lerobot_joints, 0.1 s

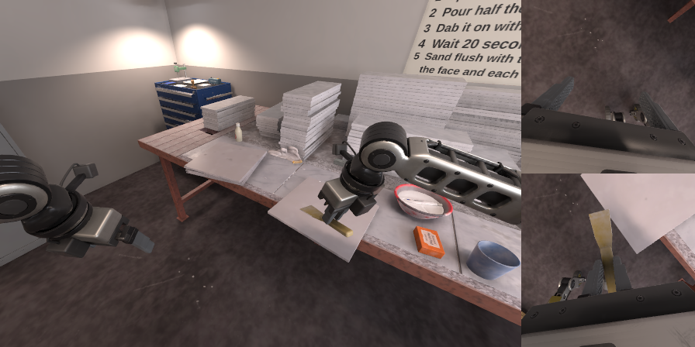R joints 65 59 -59 121 73 -92 41, 424 -229 1000, 25 7 -97, 26 -97 0, 18. L joints 52 58 -46 126 66 -94 41, 420 225 1001, 33 -9 -94, -26 -97 0, 110. Torso joints 444. Base. Head -9 34. Camera 127 -15 1337, 82 -13 -55, -16 -99 0
{"right_j1.pos": 64.5, "right_j2.pos": 59.1, "right_j3.pos": -59.2, "right_j4.pos": 121.0, "right_j5.pos": 73.1, "right_j6.pos": -92.5, "right_j7.pos": 41.1, "right_grip.pos": 17, "left_j1.pos": 52.1, "left_j2.pos": 58.0, "left_j3.pos": -46.2, "left_j4.pos": 125.9, "left_j5.pos": 66.2, "left_j6.pos": -94.3, "left_j7.pos": 41.0, "left_grip.pos": 100, "t1.pos": 444.2, "forward.pos": 0.0, "left.pos": 0.0, "turn_left.pos": 0.0, "pan.pos": -9.0, "tilt.pos": 33.7}

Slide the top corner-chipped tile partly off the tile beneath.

{"right_j1.pos": 64.7, "right_j2.pos": 58.8, "right_j3.pos": -59.3, "right_j4.pos": 120.8, "right_j5.pos": 73.1, "right_j6.pos": -92.7, "right_j7.pos": 41.1, "right_grip.pos": 0, "left_j1.pos": 51.9, "left_j2.pos": 58.2, "left_j3.pos": -46.1, "left_j4.pos": 125.8, "left_j5.pos": 66.3, "left_j6.pos": -94.1, "left_j7.pos": 40.8, "left_grip.pos": 100, "t1.pos": 444.2, "forward.pos": 46.2, "left.pos": 2.2, "turn_left.pos": 5.7, "pan.pos": -9.0, "tilt.pos": 33.7}
